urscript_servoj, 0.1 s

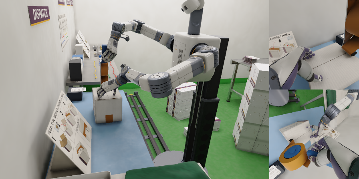R joints 114 49 -103 108 -83 62 122, 564 -175 386, 60 -27 -75, -15 89 -43, 16, tips 17 31 125, 21 63 126, 4 60 126, -12 56 121, -27 56 109. L joints 75 27 -94 104 30 -56 102, 572 -41 191, 8 -43 -90, -100 0 -9, 78, tips 15 -1 124, 21 -93 125, 4 -94 125, -12 -94 122, -28 -95 107. Torso joints 740. Base. Camera 655 1118 702, -21 -90 -38, -98 21 3
servoj([1.9942, 0.8581, -1.7893, 1.8871, -1.4518, 1.0861, 2.1351]) # right
rq_move(212) # right
set_thumb([0.017, 0.031, 0.125]) # right
set_index([0.021, 0.063, 0.126]) # right
set_middle([0.004, 0.060, 0.126]) # right
set_ring([-0.012, 0.056, 0.121]) # right
set_little([-0.027, 0.056, 0.109]) # right
servoj([1.3044, 0.4701, -1.6429, 1.8069, 0.5274, -0.9855, 1.7822]) # left
rq_move(48) # left
set_thumb([0.015, -0.001, 0.124]) # left
set_index([0.021, -0.093, 0.125]) # left
set_middle([0.004, -0.094, 0.125]) # left
set_ring([-0.012, -0.094, 0.122]) # left
set_little([-0.028, -0.095, 0.107]) # left
set_torso([0.740])
set_base([0.000, 0.000, 0.0000])

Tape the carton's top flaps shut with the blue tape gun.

servoj([1.9867, 0.8087, -1.8029, 1.8894, -1.4922, 1.0874, 2.1854]) # right
rq_move(251) # right
set_thumb([0.013, 0.062, 0.112]) # right
set_index([0.020, 0.046, 0.120]) # right
set_middle([0.005, 0.053, 0.123]) # right
set_ring([-0.012, 0.051, 0.119]) # right
set_little([-0.027, 0.056, 0.108]) # right
servoj([1.2934, 0.4673, -1.6490, 1.7864, 0.5339, -0.9699, 1.7780]) # left
rq_move(41) # left
set_thumb([0.013, 0.002, 0.124]) # left
set_ring([-0.015, -0.096, 0.122]) # left
set_base([0.000, 0.000, -0.0001])
